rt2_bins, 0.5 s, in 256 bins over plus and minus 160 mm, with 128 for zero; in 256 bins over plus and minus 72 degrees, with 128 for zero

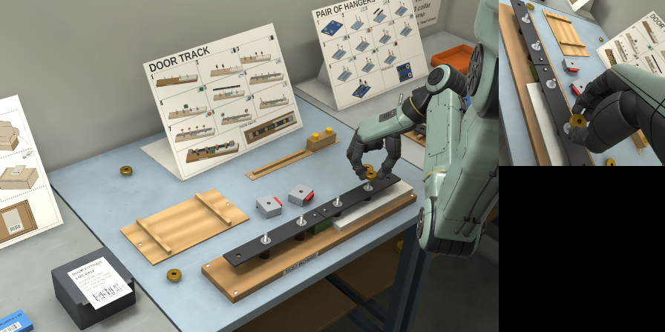R 520 -185 962, 0 0 -100, 64 77 0, 19, tips 20 36 148, 31 74 150, 8 74 149, -13 51 67. Base. Camera -393 662 1812, 71 -41 -57, -48 -88 4

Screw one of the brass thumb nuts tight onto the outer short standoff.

0 129 128 113 128 128 128 246 128 128 128 128 128 128 128 128 128 128 128 128 128 128 128
